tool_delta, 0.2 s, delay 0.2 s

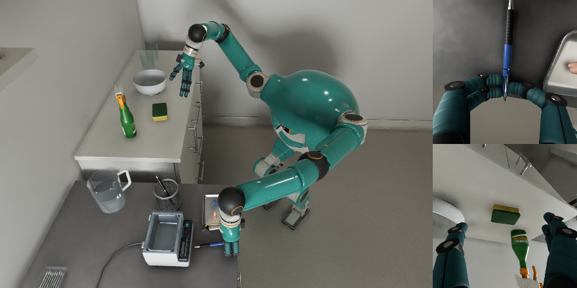R -172 642 1066, -41 89 -21, 46 0 -89, 126, tips 0 -75 146, 12 74 147, -12 74 147. L 37 832 423, 0 100 0, -12 0 99, 4, tips 0 12 128, 12 -9 130, -12 -9 130. Camera 1570, 0 68 73, 100 0 0

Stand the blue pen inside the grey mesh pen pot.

R500500500 L498500496500501500496t500490495i500509496m500509496
